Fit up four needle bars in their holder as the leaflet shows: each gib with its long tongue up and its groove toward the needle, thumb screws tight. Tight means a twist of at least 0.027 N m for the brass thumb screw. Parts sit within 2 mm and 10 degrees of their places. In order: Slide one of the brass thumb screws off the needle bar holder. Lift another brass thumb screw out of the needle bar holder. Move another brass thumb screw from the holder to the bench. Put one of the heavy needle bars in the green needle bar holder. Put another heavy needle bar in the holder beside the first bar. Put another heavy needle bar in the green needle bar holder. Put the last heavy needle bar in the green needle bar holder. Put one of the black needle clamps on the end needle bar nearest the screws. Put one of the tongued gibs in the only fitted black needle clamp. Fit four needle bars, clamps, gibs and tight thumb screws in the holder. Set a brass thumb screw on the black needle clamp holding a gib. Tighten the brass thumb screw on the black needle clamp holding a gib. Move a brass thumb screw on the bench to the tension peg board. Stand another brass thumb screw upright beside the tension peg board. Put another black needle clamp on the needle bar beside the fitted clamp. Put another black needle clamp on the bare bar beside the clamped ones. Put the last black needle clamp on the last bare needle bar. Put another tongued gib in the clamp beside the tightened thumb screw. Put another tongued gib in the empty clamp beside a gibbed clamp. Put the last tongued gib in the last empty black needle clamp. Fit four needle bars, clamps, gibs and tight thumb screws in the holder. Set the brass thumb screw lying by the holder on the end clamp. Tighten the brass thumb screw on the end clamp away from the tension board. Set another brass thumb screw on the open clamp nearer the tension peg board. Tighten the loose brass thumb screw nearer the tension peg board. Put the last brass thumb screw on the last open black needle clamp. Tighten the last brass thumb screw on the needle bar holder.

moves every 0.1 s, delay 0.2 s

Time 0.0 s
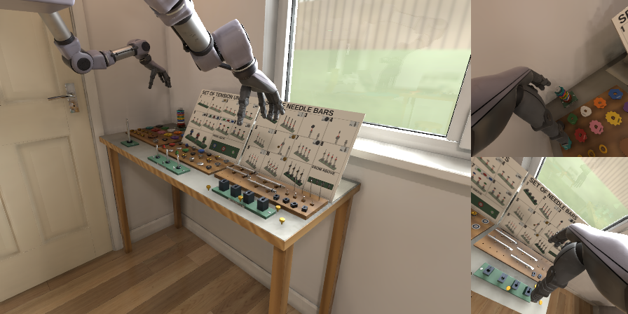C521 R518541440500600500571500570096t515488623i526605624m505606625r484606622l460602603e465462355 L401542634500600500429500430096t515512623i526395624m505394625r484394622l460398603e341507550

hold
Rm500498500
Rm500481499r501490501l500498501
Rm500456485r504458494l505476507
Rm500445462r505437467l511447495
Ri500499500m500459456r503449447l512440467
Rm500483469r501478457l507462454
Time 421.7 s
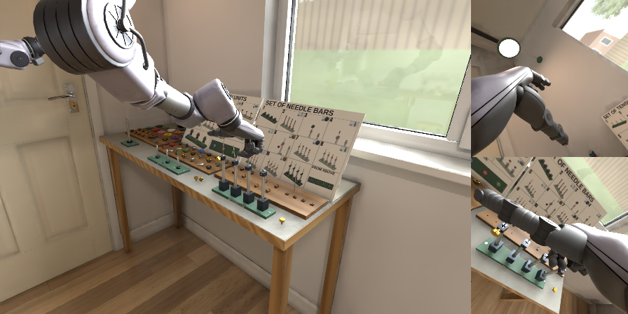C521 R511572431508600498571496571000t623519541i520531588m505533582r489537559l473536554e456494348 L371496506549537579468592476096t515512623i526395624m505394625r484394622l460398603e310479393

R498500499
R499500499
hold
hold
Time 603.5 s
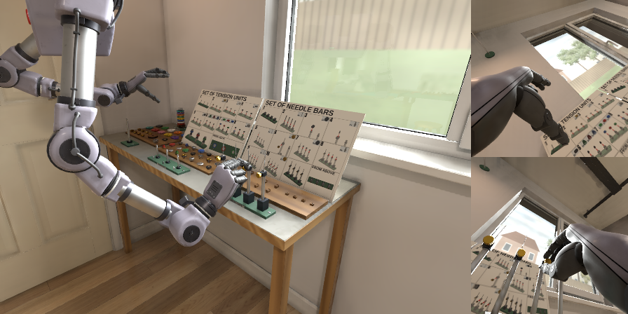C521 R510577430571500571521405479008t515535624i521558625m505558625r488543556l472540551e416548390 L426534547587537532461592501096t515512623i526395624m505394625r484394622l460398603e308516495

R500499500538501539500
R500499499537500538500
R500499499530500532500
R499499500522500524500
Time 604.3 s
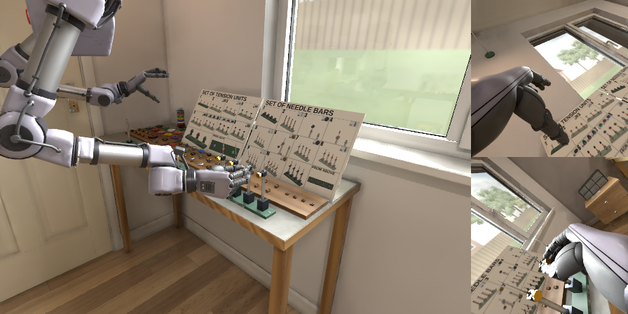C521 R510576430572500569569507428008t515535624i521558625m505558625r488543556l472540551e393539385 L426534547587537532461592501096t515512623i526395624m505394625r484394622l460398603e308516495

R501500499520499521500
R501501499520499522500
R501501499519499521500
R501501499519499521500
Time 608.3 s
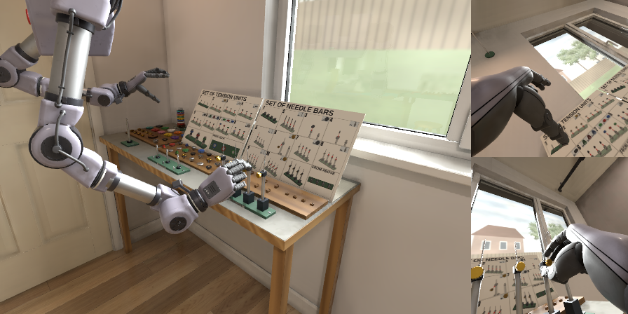C521 R509577430571501570537414464019t515530624i522564625m505564625r489540566l473538559e410547392 L426534547587537532461592501096t515512623i526395624m505394625r484394622l460398603e308516495

R502501498462499459500
R502500498462499460500
R501500498462500460500
R501500498461500459500
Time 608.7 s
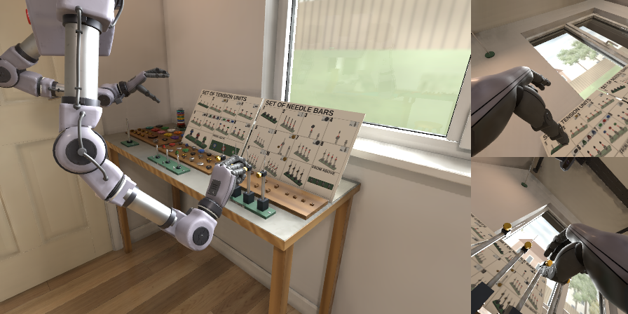C521 R509577430571500570482403519019t515530624i522564625m505564625r489540566l473538559e424547385 L426534547587537532461592501096t515512623i526395624m505394625r484394622l460398603e308516495

R501500498461500460500
R502500498460500460500
R501499497460499460500
R501499498460499459500
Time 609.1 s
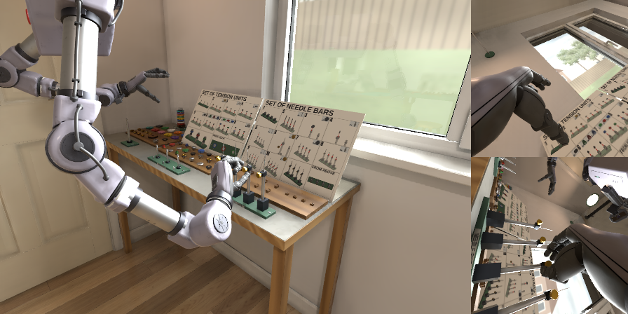C521 R509578430572500570439451562019t515530624i522564625m505564625r489540566l473538559e428542371 L426534547587537532461592501096t515512623i526395624m505394625r484394622l460398603e307516495

R501499498462500460500
R501498499462500460500
R500498499461500460500
R500498499462500462500
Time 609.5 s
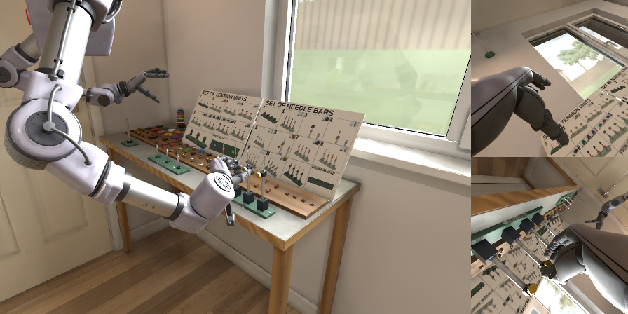C521 R510578430571500570433530568019t515529624i522564625m505564625r489540566l473538559e427530355 L426534546587537532461592501096t515512623i526395624m505394625r484394622l460398603e307516495

R500498499469500468500
R500498499477500476500
R500498500487500487500
hold
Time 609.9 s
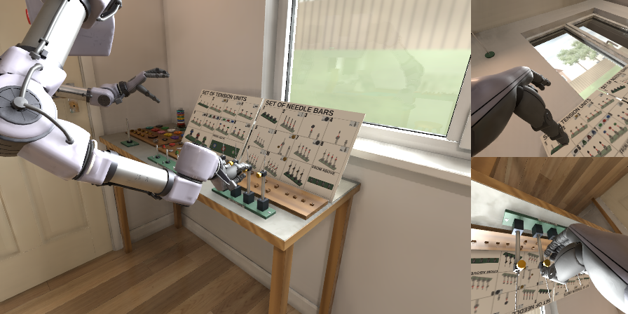C521 R510577429571500570466587535019t515530624i522564625m505564625r489540566l473538559e425522346 L426534547587537532461592501096t515512623i526395624m505394625r484394622l460398603e308516495

R500500500
hold
Ri500499500m500499500
Rt500504500i500495500m500496500
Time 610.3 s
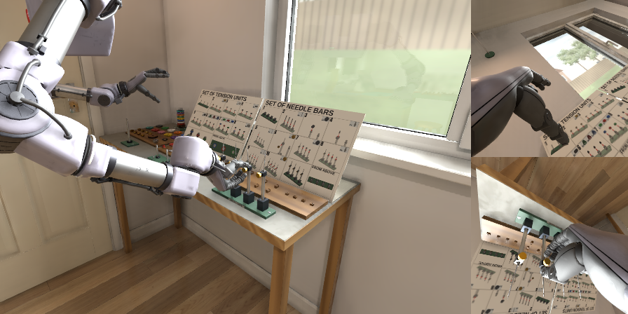C521 R510577429571500570476594524019t515530624i522564625m505564625r489540566l473538559e425520345 L426534547587537532461592501096t515512623i526395624m505394625r484394622l460398603e308516495

hold
Ri500496500m500496500
Rt500503500i500498500m500497500
Rt500501500m500499500
Rt500505499i500496499m500498499r500500498l500500498
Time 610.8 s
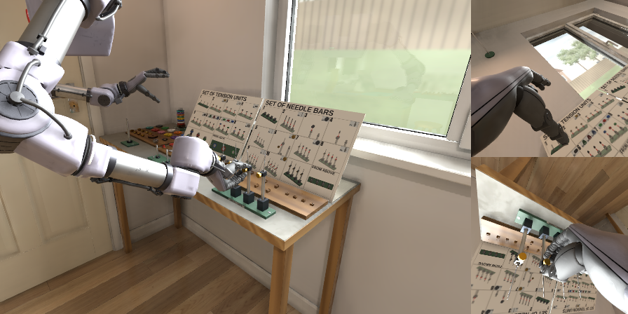C521 R510577429571500570476594524012t515533624i522560625m505560625r489540566l473538559e425520345 L426534547587537532461592501096t515512623i526395624m505394625r484394622l460398603e308516495

Rt500503499i500497499m500500499r500500497
Rt500504499i500496499m500498500l500500497
Rt501505499m500498500r500500497
R500500500501500501500t501506499i500496499r500500497l500500498
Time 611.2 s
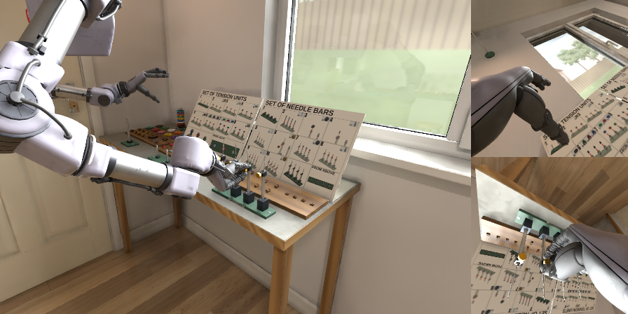C521 R510577429571500570476594525009t515534624i521559625m505558624r489540564l473538558e425520345 L426534547587537532461592501096t515512623i526395624m505394625r484394622l460398603e308516495

R500500500506500507500t501507498i500495499m500498499l500500498
R500501500514500514500t501506498r500500497l500500498
R500501500524500524500m500497499l500501498
R500501501531500532500r500501498
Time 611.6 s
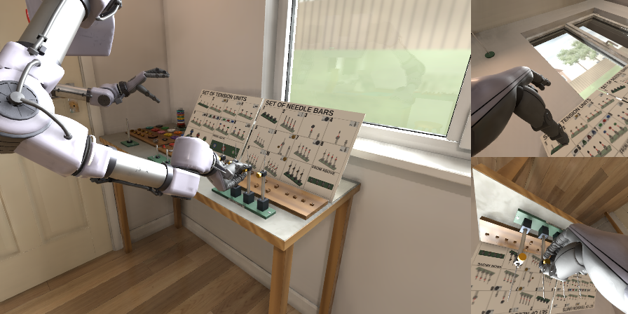C521 R510577429571500570472592528008t515534624i521558626m505558625r489540561l473538555e425520345 L426534547587537532461592501096t515512623i526395624m505394625r484394622l460398603e308516495

R500500501535500536500
R500500501536500537500r500501499l500501499
R500501501537500537500m500498499r500501499
R500501501536500536500t501506499
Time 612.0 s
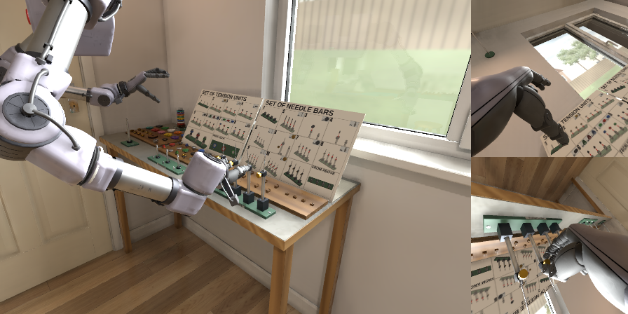C521 R510577429571500570441555559008t515534624i521558626m505557625r488541558l473539553e426526350 L426534546587537532461592501096t515512623i526395624m505394625r484394622l460398603e308516495

R500500501536500537500i500497499
R499500501536500537500r500500501
R499500502536500538500t501505499m500499500l500500501
R499501502536500537500t501504499r500500502
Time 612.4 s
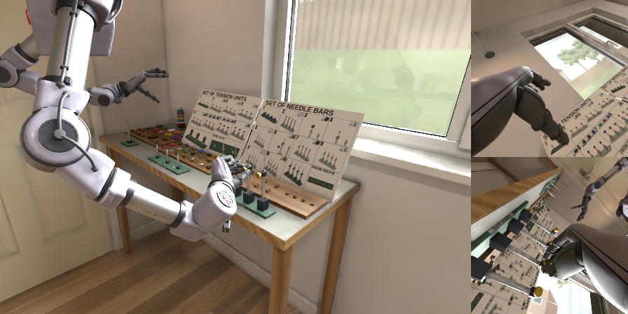C521 R510577429571500570430484570008t515534624i521558626m505557625r488542557l472539553e428537363 L426534547587537532461592501096t515512623i526395624m505394625r484394622l460398603e308516495

R500500502536500537500t501503499i500498499r500499502l500499502
R500500502536500537500t501502499m500499499r500499502l500499502
R499500501536500537500r500499502l500499502
R499500501536500537500t501504499r500500502l500500502
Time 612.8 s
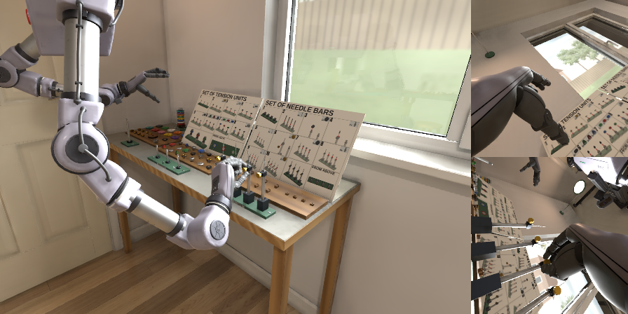C521 R510577430571500570457421543009t515534624i521558626m505557625r488542559l473539554e428545378 L426534547587537532461592501096t515512623i526395624m505394625r484394622l460398603e308516495

R499500501536500537500t502507498i500497499m500498499l500500501
R499499501536500537500t502510498i500496499m500497499r500501498l500501498
R499499501529501531500i500495499
R499500500523500524500
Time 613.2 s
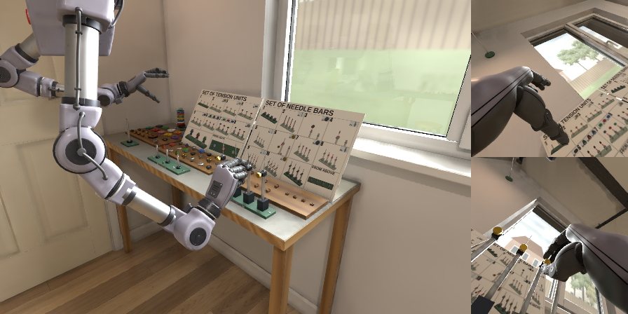C521 R510577430571499571506400493009t515534624i521558625m505557625r489541562l473538556e420548389 L426534547587537532461592501096t515512623i526395624m505394625r484394622l460398603e308516495

R500500500519500520500t501507498r500501497l500501498
R500499500518500519500t501504499i500496499
R499499501517500519500t501503499i500497499m500498499r500500499
R500500500517500519500t502502499r500499502l500499501
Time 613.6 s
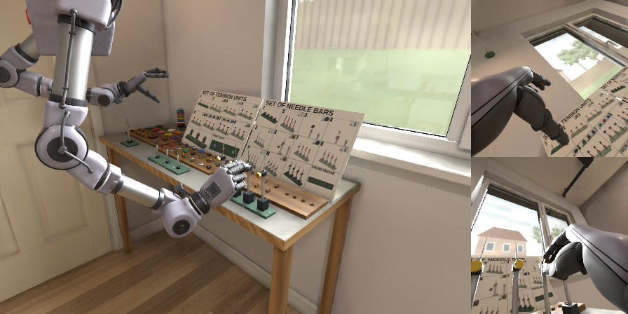C521 R510577430571499571540418458008t515535624i521558626m505557625r488542559l472539553e409547392 L426534547587537532461592501096t515512623i526395624m505394625r484394622l460398603e308516495

R500500500517501518500i500498499m500499499r500499503l500499503
R500500500518501518500t501502500i500499500r500499504l500499503
R500500500518500518500t501504499m500498499
R500500499518500519500t501506499m500496499r500500501
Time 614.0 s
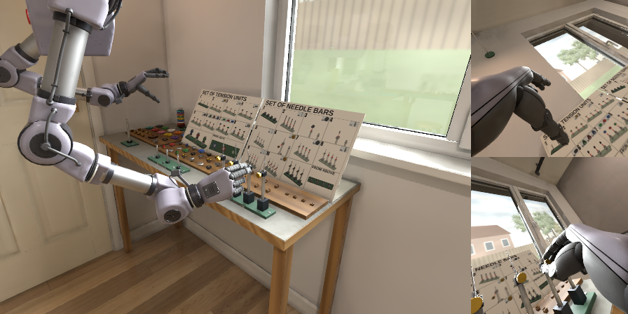C521 R510576430571500570559445440009t515534624i521557625m505558625r488542559l473539554e401544393 L426534547587537532461592501096t515512623i526395624m505394625r484394622l460398603e308516495

R500500499517500519500t501505499i500499499r500500499
R500500499517500519500t500504499m500497499l500500499
R501500499517500518500t500503499
R500500499517500518500t501502499i500499500m500498499l500499500
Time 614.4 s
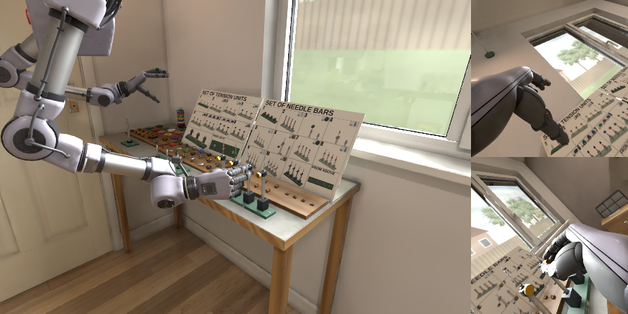C521 R510577430571499570568479430008t516534624i521557626m505558625r488541561l473539555e394541392 L426534547587537532461592501096t515512623i526395624m505394625r484394622l460398603e308516495

R500500500517500517500r500500501
R500499501517499518500t501505499m500497499l500500501
R501500501517499518500i500499499m500496498
R501500500518499519500t501506498r500500499l500501499
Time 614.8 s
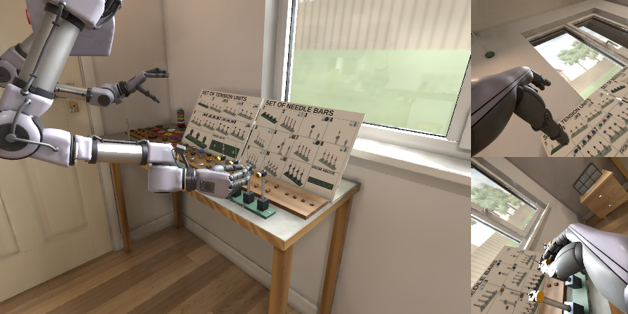C521 R510576429572499569569515429009t515534624i521557625m505558625r489541561l473538555e394538382 L426534547587537532461592501096t515512623i526395624m505394625r484394622l460398603e308516495

R501501500518499519500i500498499
R501501500517499519500t501505499i500498500
R501501500517499519500t501507499i500497500m500494498r500501498l500500499
R501501500517500519500t501509498i500497499m500493497r500501498l500501498
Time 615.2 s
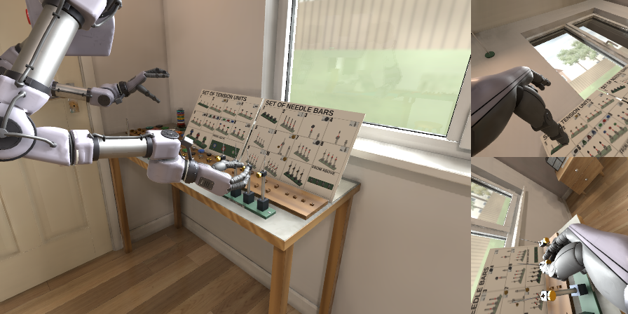C521 R510576430572499570561550438008t515535624i521556625m505559625r488541561l473539555e403533365 L426534547587537532461592501096t515512623i526395624m505394625r484394622l460398603e307516495

R501501500513500514500t501508498m500494498r500501497
R501501500t501505498i500501500m500495498l500501498
Rt501504499m500496499r500500499l500499500
Rt501503499i500502501m500497499r500499502l500499501
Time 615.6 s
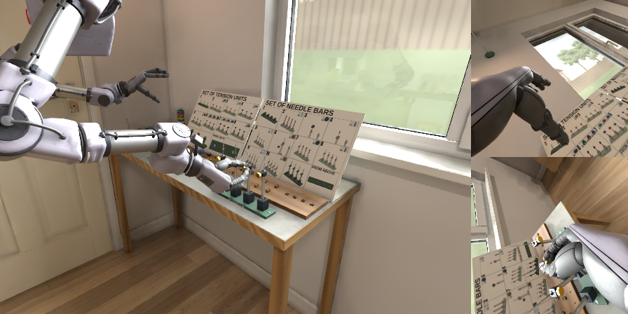C521 R510576430572500570546575453006t515535624i521554624m505558625r488542558l472540553e415528354 L426534546587537532461592501096t515512623i526395624m505394625r484394622l460398603e308516495

Rr500499503l500499502
Rt501503499r500499503l500499502
Rt500502500i500499500m500498499r500500502l500499502
R500500499r500500502l500500502
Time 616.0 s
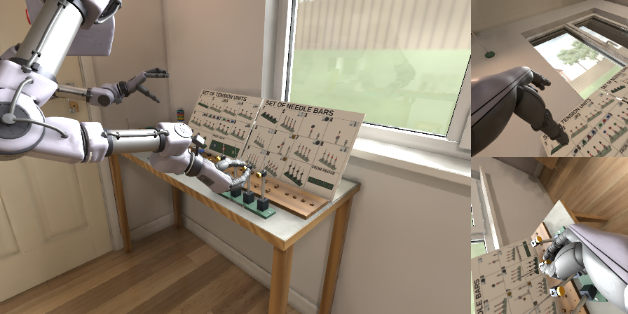C521 R510576430571500570545576454008t516534624i521556625m505558626r488541559l473539553e416527353 L426534547587537532461592501096t515512623i526395624m505394625r484394622l460398603e308516495

Rl500500502
R500500499r500499502
Rt500502499
Ri500501500m500499499r500500502l500500501
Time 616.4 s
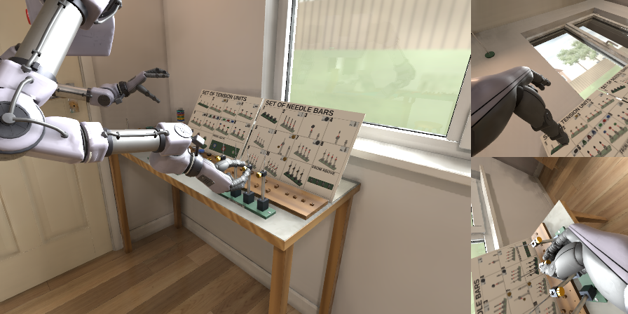C521 R510576430571500570545576454009t515533625i521556625m505558626r489541562l473538556e416527353 L426534547587537532461592501096t515512623i526395624m505394625r484394622l460398603e308516495

hold
Rt500501500r500500501
Ri500499500m500499500
Rt500499500i500499500m500499500r500500499l500500499
Ri500501500m500501500r500500499
Rt500499500
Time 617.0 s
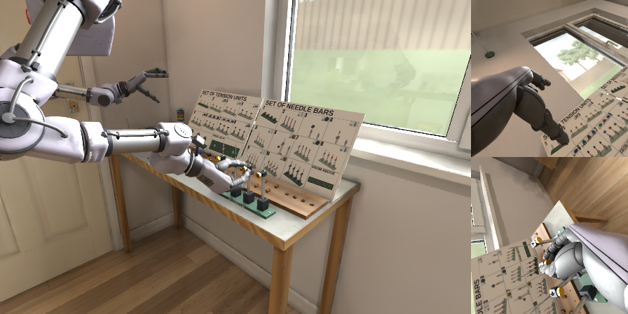C521 R510576430571500570545576454010t515533625i521556625m505559625r489540564l473538557e416527353 L426534547587537532461592501096t515512623i526395624m505394625r484394622l460398603e308516495

Rt500499500i500502500m500502500
Rt500498500i500502500m500502500
Rt500496500i501507500m500504500r500500501l500500501
Rt500498500r500500502l500500502
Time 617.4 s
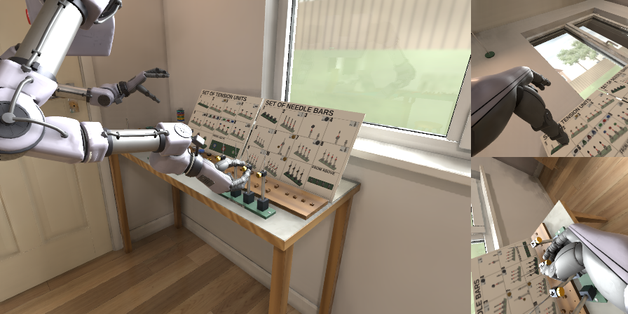C521 R510576430571500570545576454012t515532625i521558625m505560625r489540563l473538556e416527353 L426534547587537532461592501096t515512623i526395624m505394625r484394622l460398603e308516495

Rl500499502
Rr500500502l500499502
hold
Rl500500501
R499500499
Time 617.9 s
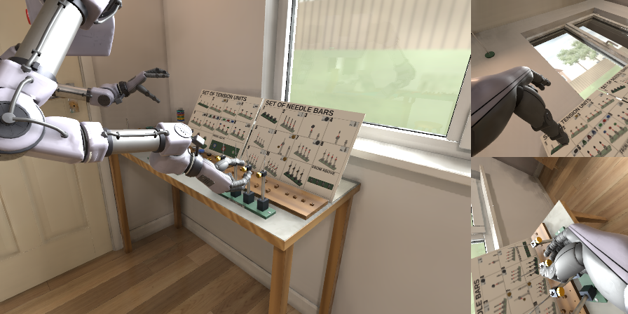C521 R510576430571500570545576454020t515529625i522565625m505564625r489540566l473537559e416527353 L426534547587537532461592501096t515512623i526395624m505394625r484394622l460398603e308516495

R498500497
R495500495
R493500493
R494497493
R496493493
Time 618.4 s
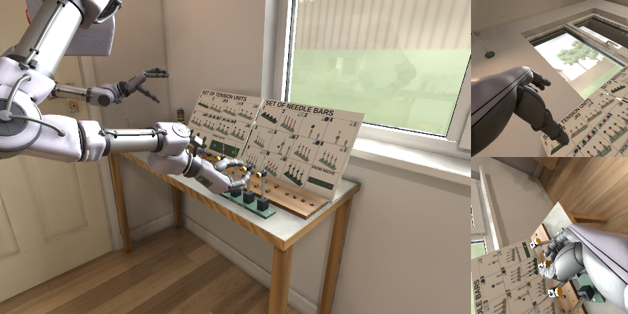C521 R509576428571500570545576454020t515529625i522565625m505564625r489540566l473537560e415526352 L426534547587537532461592501096t515512623i526395624m505394625r484394622l460398603e308516495

R499487495
R502483496
R506483501
R508486505
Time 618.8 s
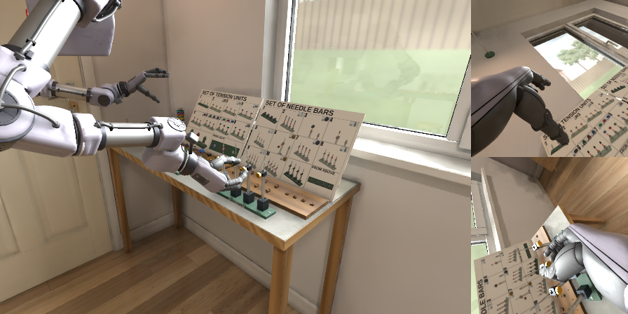C521 R507573426571500570545576454020t515529625i522565625m505564625r489540566l473537560e416522347 L426534547587537532461592501096t515512623i526395624m505394625r484394622l460398603e308516495

R508492507
R507495507
R505497505
hold
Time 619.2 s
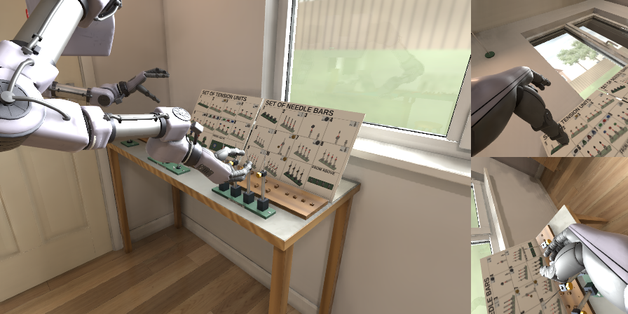C521 R510568427571500570545576454020t515529625i522565625m505564625r489540566l473537560e422520345 L426534547587537532461592501096t515512623i526395624m505394625r484394622l460398603e308516495

R500500500
hold
hold
hold
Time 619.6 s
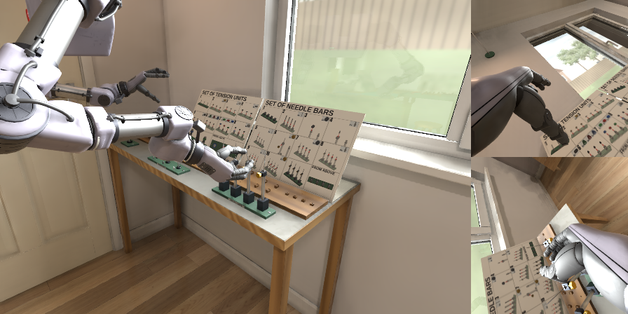C521 R511567428571500570545576454020t515529625i522565625m505564625r489540566l473537560e423521346 L426534547587537532461592501096t515512623i526395624m505394625r484394622l460398603e308516495

R501500501
R502501501
R503501502
R504501502
R504501502
R504501502
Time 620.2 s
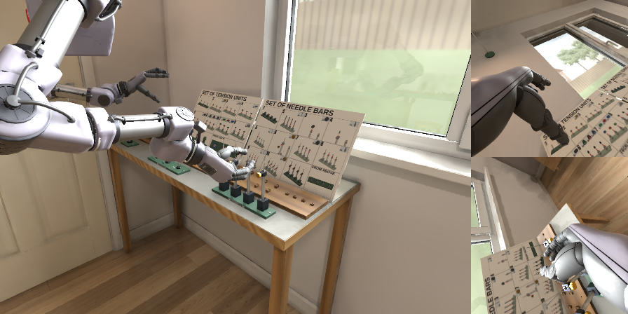C521 R512568429571500570545576454020t515529625i522565625m505564625r489540566l473537560e423521346 L426534547587537532461592501096t515512623i526395624m505394625r484394622l460398603e308516495

R503500502
R502500502
hold
hold
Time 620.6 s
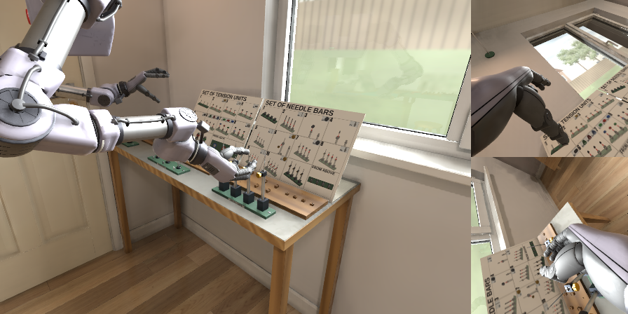C521 R514568430571500570545576454020t515529625i522565625m505564625r489540566l473537560e424523347 L426534547587537532461592501096t515512623i526395624m505394625r484394622l460398603e308516495

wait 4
R499500499
R498500497
R496500496
R493500492
